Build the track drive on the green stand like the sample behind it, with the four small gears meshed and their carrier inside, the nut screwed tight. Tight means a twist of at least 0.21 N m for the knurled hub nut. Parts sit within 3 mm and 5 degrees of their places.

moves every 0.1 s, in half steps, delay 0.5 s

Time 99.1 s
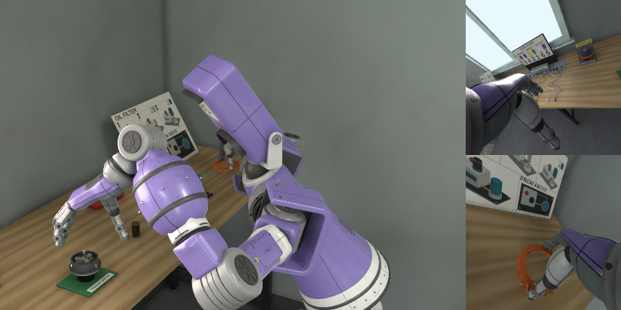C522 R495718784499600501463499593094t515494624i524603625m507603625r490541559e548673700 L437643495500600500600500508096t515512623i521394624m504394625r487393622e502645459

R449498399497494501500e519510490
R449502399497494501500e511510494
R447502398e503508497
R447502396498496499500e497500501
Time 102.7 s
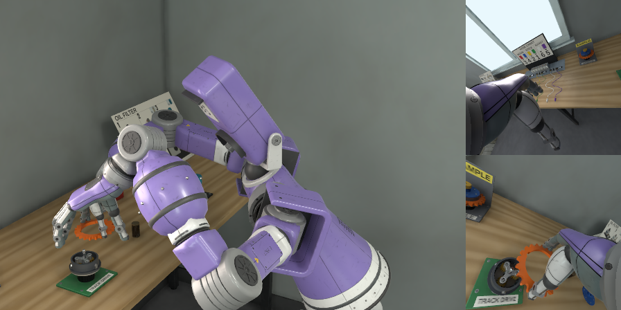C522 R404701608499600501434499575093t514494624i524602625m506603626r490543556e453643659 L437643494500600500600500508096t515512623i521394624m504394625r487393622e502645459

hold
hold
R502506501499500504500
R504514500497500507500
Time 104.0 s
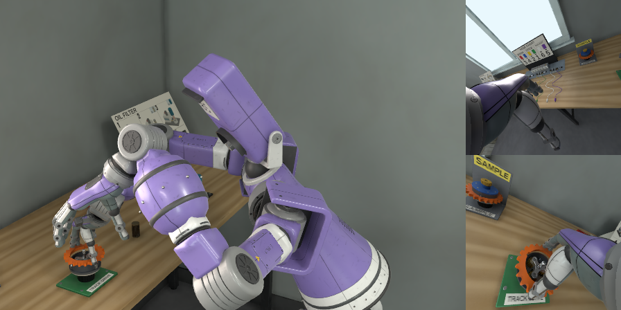C522 R400716599495600500433497574093t514494624i524602625m506603626r490543556e447651648 L437643495500600500600500508096t515512623i521394624m504394625r487393622e503645459

hold
hold
Rt501510501i501495501m499496500
R500502500502498501500t499500500i500501500m500499500
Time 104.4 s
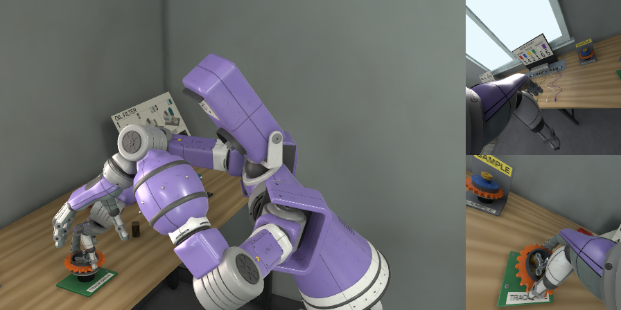C522 R400720599495600499433497574093t514494624i524602625m506603626r490543556e447654648 L437643495500600500600500508096t515512623i521394624m504394625r487393622e503645459

Rt500499500m500501500
R500500500t500499500i500501499m500502500
Rt500499500
R500496500t500499500
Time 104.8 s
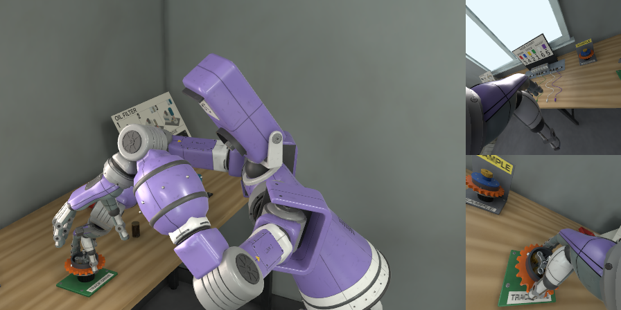C522 R400722599495600499433497574093t514494624i524602625m506603626r490543556e447655648 L437643495500600500600500508096t515512623i521394624m504394625r487393622e503645459

R500484500t500499500
R500470500500502500500t500499500i500500501
R500452500i500499501
R500442500t500498499i500501500r500498504e503464503
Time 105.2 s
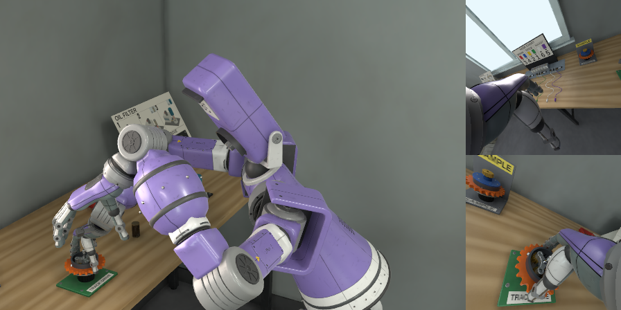C522 R400722599495600500433497574096t514491624i524604625m507605626r490543556e447655648 L437643495500600500600500508096t515512623i521394624m504394625r487393622e503645459

R500446500m500501500r500499505
R500460500t501499500r500499505
R500476500t501499500r500499505
R500492500r500499504
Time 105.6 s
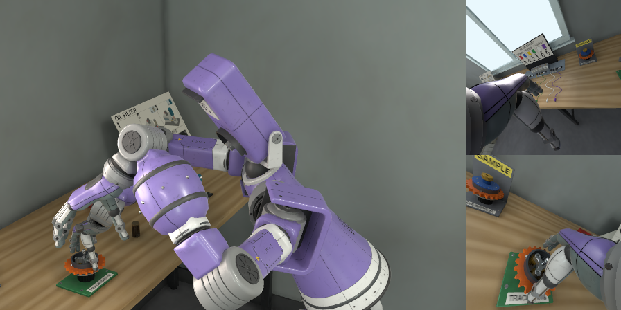C522 R400718599495600500433496574096t514489623i524605624m507605626r490543556e447654648 L437643495500600500600500508096t515512623i521394624m504394625r487393622e503645459

Rr500499504
hold
R500496500500498500500t500503501i500494501m500498500
R503478508500494500500t500508502i500489501m500492500
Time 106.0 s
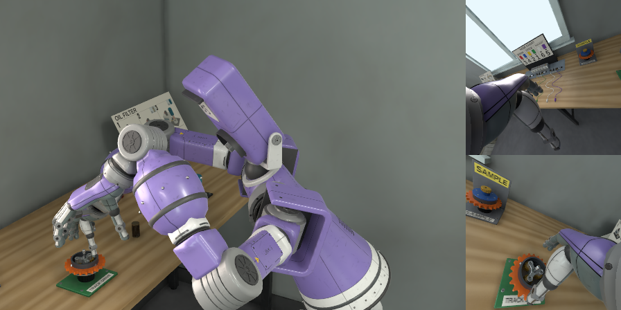C522 R400708599494600500433496574096t515488623i524605624m507606626r490542561e448648649 L437643495500600500600500508096t515512623i521394624m504394625r487393622e502645459

R511458521500490500500t500512502i500486501m500489500
R529462552501486498500t500512501i500488500m500489500
R546480582501480498500t500510500i500489500m500489500e546482599
R556494600501478498500t500508499i500489500m500488500
R557498603501478498500t500508499i500489500m500488500
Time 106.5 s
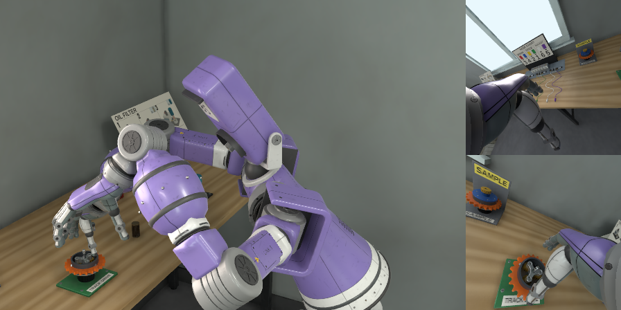C522 R400707599495600500433496574096t515488623i524604625m507606626r490541566e448647649 L437643495500600500600500508096t515512623i521394624m504394625r487393622e502645459

R557502603501478498500t500509500i500488500m500488500
R554500600501478498500t500511500i500495500m500488500
R555500602501478498500t500511500i500494500m500494500
R553500604501478498500t500510500m500494500
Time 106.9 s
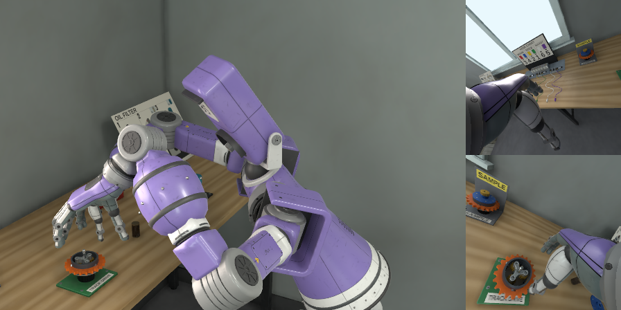C522 R406701608495600500426496567072t515503625i524587626m506592626r490541566e454644661 L437643494500600500600500508096t515512623i521394624m504394625r487393622e503645459

R550500605501478498500t500502499i500495499m500497499
R547500606501478498500t499500500i500499500m500497500
R546500605503480499500t500501500m500499500
R547500608503480499500t500508499i500497499m500496499r500500499
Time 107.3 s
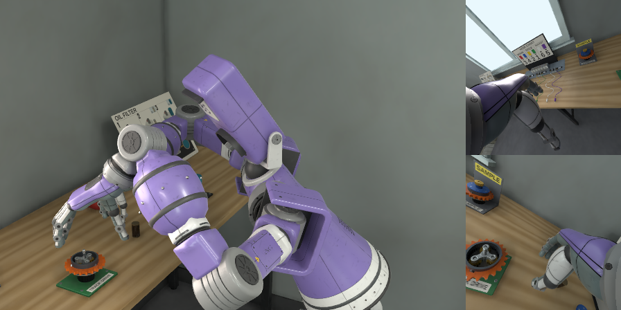C522 R417701629495600499416497554046t515514625i524573626m506576626r490541566e471646685 L437643495500600500600500508096t515512623i521394624m504394625r487393622e503645459

R554502604501480498500t500502500i500501500m500500499r500499500e643556512
R563502599500478500500i500501500m500501500
R571500589500478500500t500498501
R576504587503478499500
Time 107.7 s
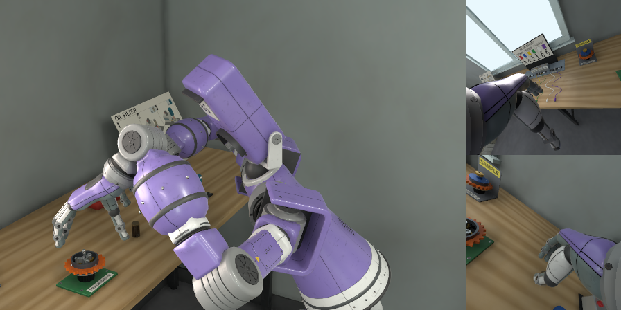C522 R428701650497600499408497540034t515521624i524569625m506571625r490541566e498654702 L437643495500600500600500508096t515512623i521394624m504394625r487393622e503645459

R568520573503480499500r500501500e602538468
R554542555503480499500e580532469
R531568531501484498500e552522477
R511584511501488498500e528512487
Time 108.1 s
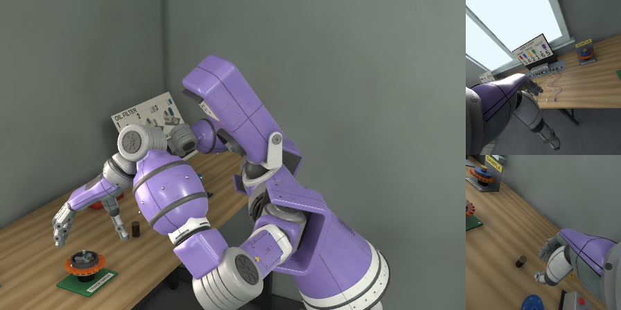C522 R439701671497600499404497526031t515524624i524570625m506570625r490540566e528665705 L437643495500600500600500508096t515512623i521394624m504394625r487393622e503645459

R501578503501490498500e510504495
R500564500500492500500e508504497
R500534500
hold
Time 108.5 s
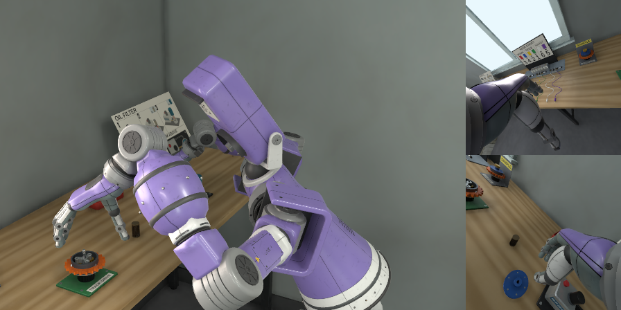C522 R453705686497600500401497511032t515523625i524570625m506570625r490540566e550673699 L437643495500600500600500508096t515512623i521394624m504394625r487393622e503645459

hold
hold
R500512489
R500524478
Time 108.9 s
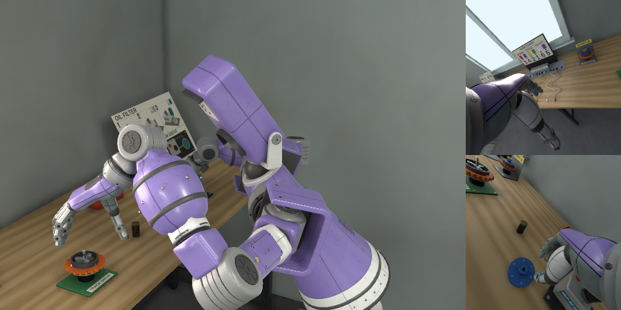C522 R455720688498600500400498504032t515523625i524570625m506570625r490541566e554675697 L437643495500600500600500508096t515512623i521394624m504394625r487393622e503645459

R499534474
R498536478e494512500
R499536485
R500534494
R500528500
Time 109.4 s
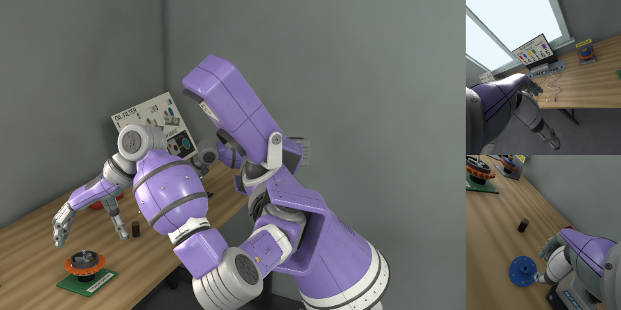C522 R455722687498600499400498504032t515523625i524570625m506570625r490541566e554675697 L437643495500600500600500508096t515512623i521394624m504394625r487393622e503645459

R500520500
R500510500
hold
hold
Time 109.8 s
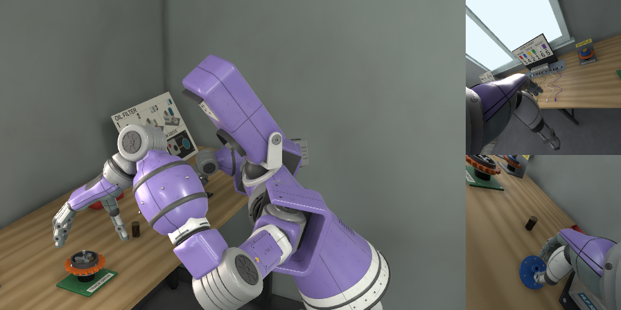C522 R454730682498600499400498503032t515523625i524570625m506570625r490541566e553676697 L437643495500600500600500508096t515512623i521394624m504394625r487393622e503645459

Rt500504500i500497500m500498500
Rt500506500i500495500m500495500
hold
Rt500507499i500495500m500495500
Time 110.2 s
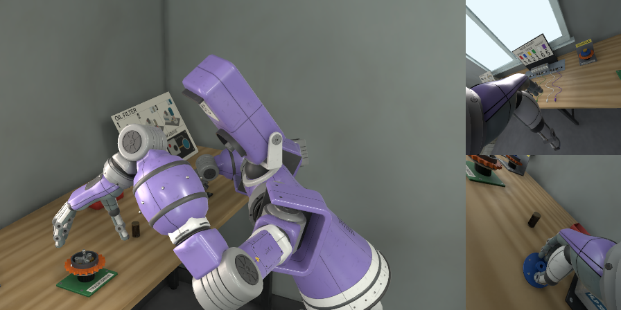C522 R454733682498600500400498503032t515523625i524570625m506570625r490541566e552676697 L437643494500600500600500508096t515512623i521394624m504394625r487393622e503645459

Rt501507499i500495500m500495500
Ri500495500m500495500
Ri500499500m499500500
Ri499498499m500498499
Rt501510497i499495498m500495498r500500498
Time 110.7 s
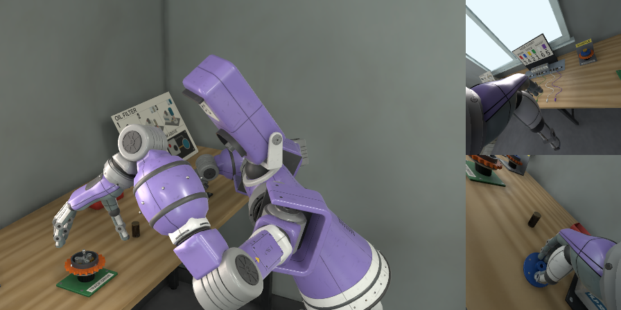C522 R454733682498600500400498503026t514525625i524566625m506566625r490541566e552676697 L437643494500600500600500508096t515512623i521394624m504394625r487393622e503645459

Rt502516495i499492497m500492497r500500497
R500502500t502517495i499491498m499492497
R500486500m499492497r500500497
R499464502i498492498r500500497
R499434502502502501500t501515495m500491496e504494500
R500410500502504501500t500510497i499495498m501494498r500501497e500496500
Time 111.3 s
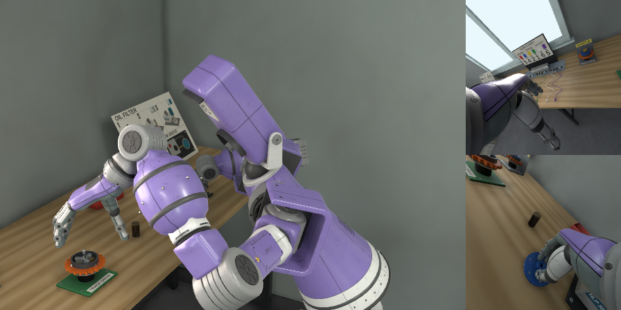C522 R454734682498600500400498503018t515529624i524562625m506563625r490541566e552676697 L437643494500600500600500508096t515512623i521394624m504394625r487393622e503645459

R499396497500504500500t500512497i499494498m501493498e496492505
R494390493500506500500t501514496i499493498m500492497r500501497e481486512
R474404477500506500500t501516495i499493497r500501497e447478522
R454422457501506498500e415470532
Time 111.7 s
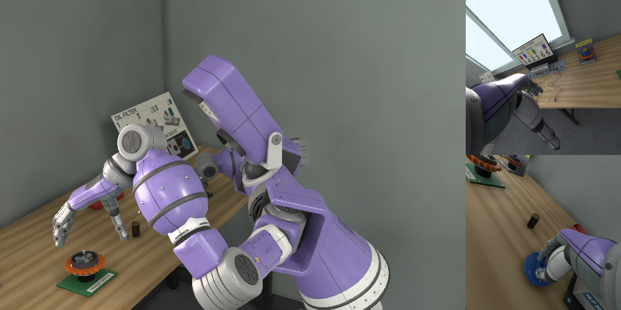C522 R454730682498600499400498503016t515531624i524561626m505563625r490541562e553676697 L437643495500600500600500508096t515512623i521394624m504394625r487393622e503645459

R436452437501506498500r500501498e397464534
R426478425500508500500e384452529
R424494418500508500500e374448516
R429502411498506499500
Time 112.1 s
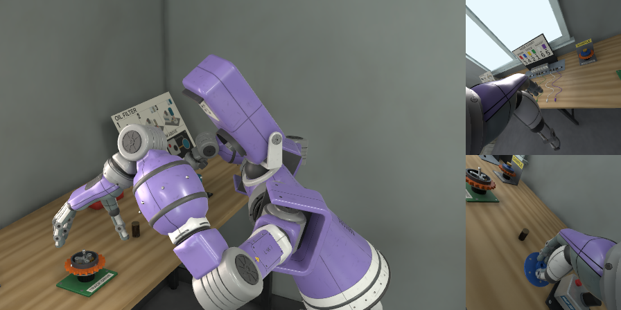C522 R454711682497600500400497507016t515531624i524560625m506563626r490542558e552674698 L437643495500600500600500508096t515512623i521394624m504394625r487393622e503645459

R435496407499506502500
R443502401500508500500
R447500403499508502500
R446500400499506502500
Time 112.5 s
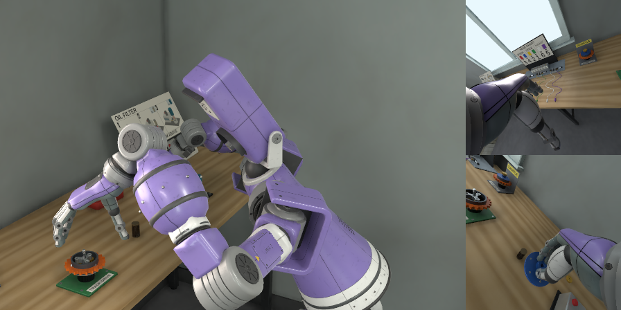C522 R442699671498600501401497512015t515531624i524560625m506563625r490543556e532666704 L437643495500600500600500508096t515512623i521394624m504394625r487393622e503645459

R447498403500506500500
R446498400500506500500e385462431
R448500401499508502500e395466422
R450500402499506502500e407470418
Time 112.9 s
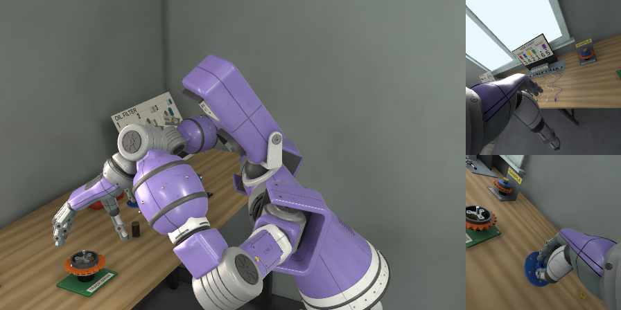C522 R429699652498600501401498517015t515531624i524560625m506563625r490543555e505655704 L437643495500600500600500508096t515512623i521394624m504394625r487393622e503645459

R448500401500506500500
R447500403500506500500
R448508405499506502500
R457518417499506502500i498494498m500491496
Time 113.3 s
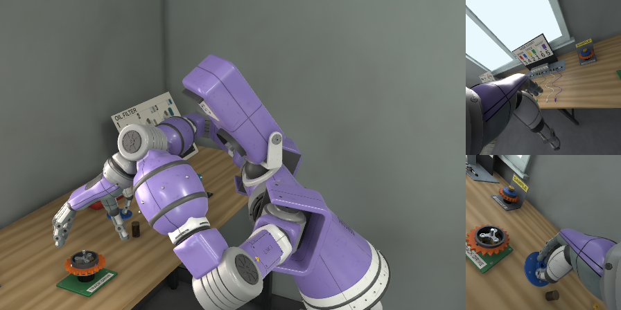C522 R417699631498600501402498521015t515531624i524560625m506563625r490543555e480647692 L437643495500600500600500508096t515512623i521394624m504394625r487393622e503645459

R471532442
R485540473e482514469
R496530494
Rt500514496i499494499m500492497
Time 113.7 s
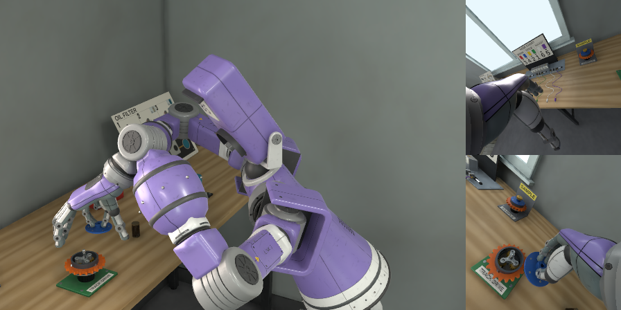C522 R406699611498600501403498526015t515531624i524560625m506563625r490543555e461642674 L437643495500600500600500508096t515512623i521394624m504394625r487393622e503645459

R502502501t500512496i499495499m500493497
Rt500510497i499496499
hold
R499500502500502500500t500511497m500494497
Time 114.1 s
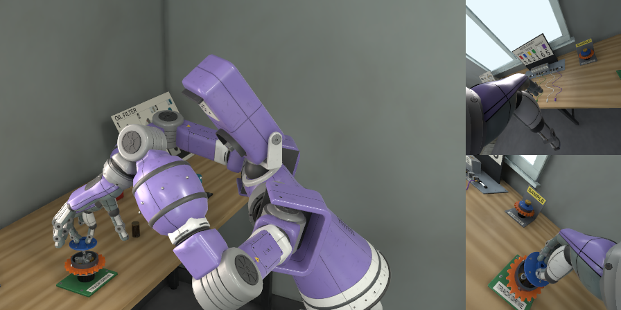C522 R400706599498600501404498529016t515531624i524560625m506562625r490543555e453645661 L437643494500600500600500508096t515512623i521394624m504394625r487393622e503645459

R499502502498500499500
R500506500494496500500
R499512502494496500500
R499518502496498499500
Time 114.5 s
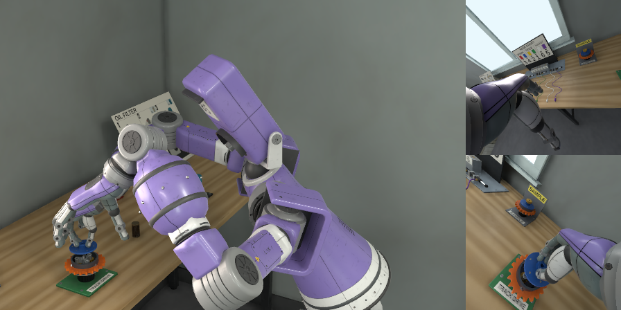C522 R400707599498600501404498529016t515530624i524561625m506562625r490543555e453645661 L437643495500600500600500508096t515512623i521394624m504394625r487393622e503645459

R500522500
R500530500t501512497
R500540500t502514496i499495499m499493498
R502550501t503516495i499494498
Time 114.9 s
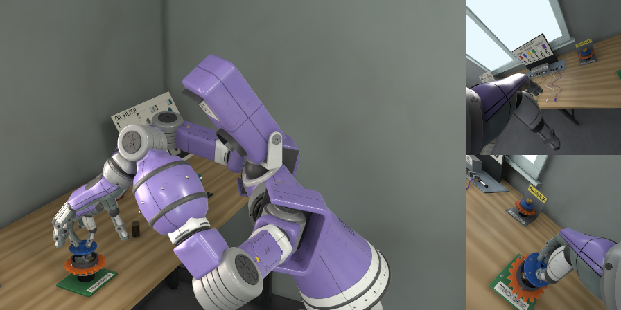C522 R399708599498600499404498528016t514530624i524561625m507563625r490543555e453646662 L437643494500600500600500508096t515512623i521394624m504394625r487393622e503645459

R502556501t503517495i499494498
R494504500500500500500
hold
hold
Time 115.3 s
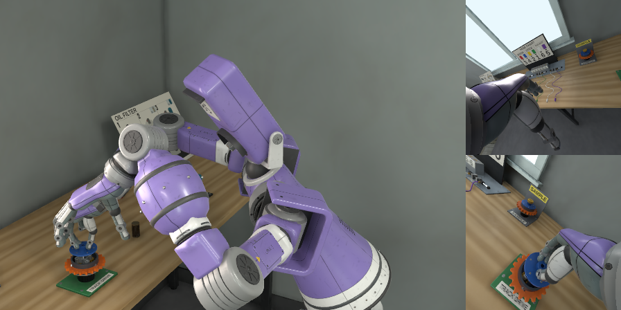C522 R399709599497600497404498527016t514530624i523560625m507562624r490543555e453647663 L437643495500600500600500508096t515512623i521394624m504394625r487393622e503645459

Ri499493498m500491497
hold
hold
R500506500500498500500t501514496
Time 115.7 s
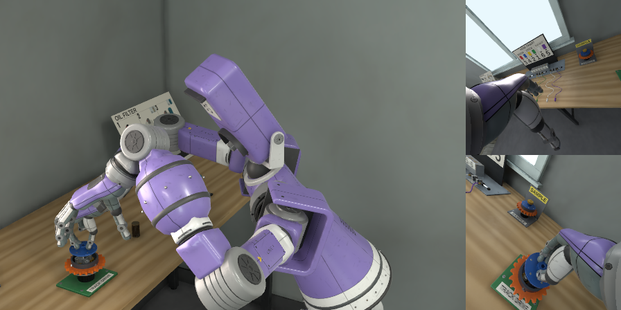C522 R399709599497600496404498527016t513530623i523559624m506562624r490543555e453648663 L437643495500600500600500508096t515512623i521394624m504394625r487393622e503645459

R502506501500494500500
R502508501501490498500
R500508500501490498500
R500508500500490500500
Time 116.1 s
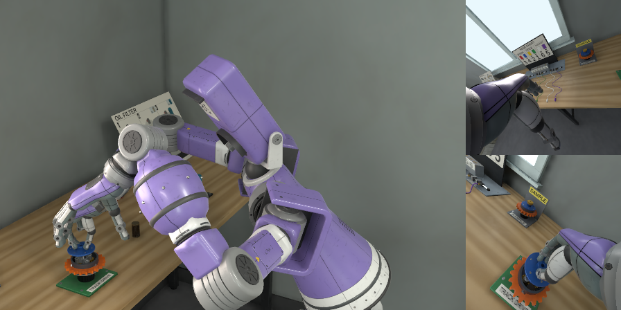C522 R398709598496600496404497527015t515531623i524560625m506563625r490543555e453648663 L437643495500600500600500508096t515512623i521394624m504394625r487393622e503645459

R502508501500490500500
R502510501500490500500t499515496
R502510501501490498500
R501510503501490498500
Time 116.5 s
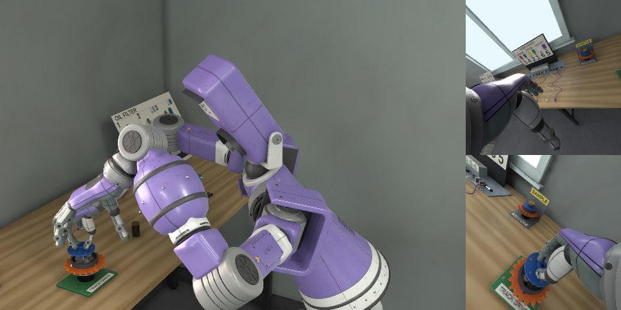C522 R398709598496600496403497524015t515531624i524560625m506562625r490543555e454648664 L437643495500600500600500508096t515512623i521394624m504394625r487393622e503645459

R499512502501490498500
R501512503500496500500
R501512503500504500500
R501512503501508498500e495494492
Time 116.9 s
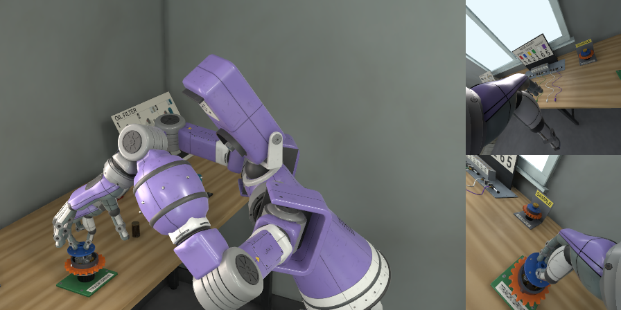C522 R398709598496600496401497517015t515531624i524560625m506562625r490543555e455649665 L437643495500600500600500508096t515512623i521394624m504394625r487393622e503645459

R500512500501510498500e495498490
R502512501501510498500t498515495e495504492
R501512503500510500500e495506492
R501512503501510498500e495500492
